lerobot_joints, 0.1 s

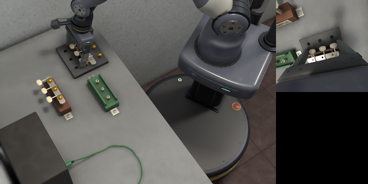R joints 66 49 91 17 30 -51, 289 -439 37, 22 -12 -97, -49 -87 0, 99. Torso joints 534. Camera 904 103 1116, -46 -22 -86, -48 88 4
{"j1.pos": 66.3, "j2.pos": 49.2, "j3.pos": 90.7, "j4.pos": 17.5, "j5.pos": 29.8, "j6.pos": -51.3, "grip.pos": 90, "t1.pos": 534.1}

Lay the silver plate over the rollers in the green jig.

{"j1.pos": 66.5, "j2.pos": 49.2, "j3.pos": 90.6, "j4.pos": 17.2, "j5.pos": 29.6, "j6.pos": -51.3, "grip.pos": 84, "t1.pos": 534.1}
